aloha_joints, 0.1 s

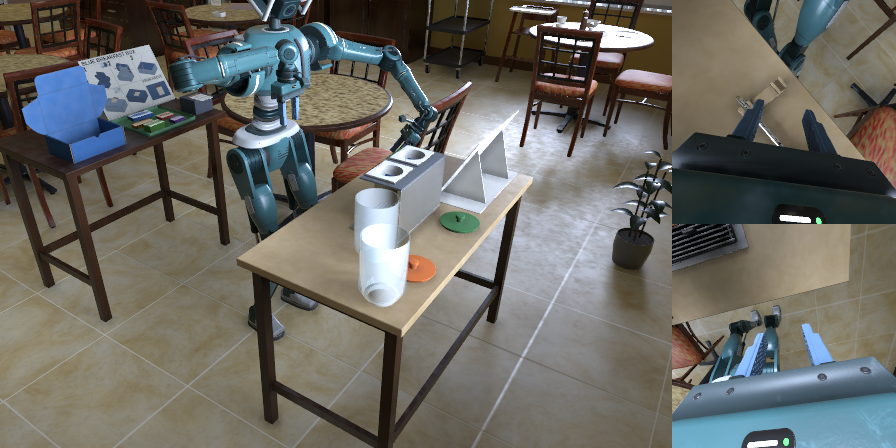R joints 126 71 -104 127 -69 98 -126, 329 -278 391, 0 1 -100, 4 -100 -1, 49. L joints 69 57 -105 73 -59 79 47, 364 334 74, -46 -41 -79, -67 75 0, 55. Torso joints 466. Base. Camera 1453 -1542 1009, -51 69 -51, 80 60 1
[1.200, 0.995, -1.833, 1.279, -1.034, 1.374, 0.818, 0.50, 2.192, 1.239, -1.819, 2.221, -1.203, 1.716, -2.196, 0.45, 0.466, 0.000, 0.000, 0.000]

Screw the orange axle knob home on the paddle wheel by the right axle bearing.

[1.139, 1.114, -1.783, 1.221, -0.899, 1.279, 0.916, 0.50, 2.192, 1.238, -1.820, 2.221, -1.203, 1.716, -2.195, 0.45, 0.466, 0.000, 0.000, 0.000]
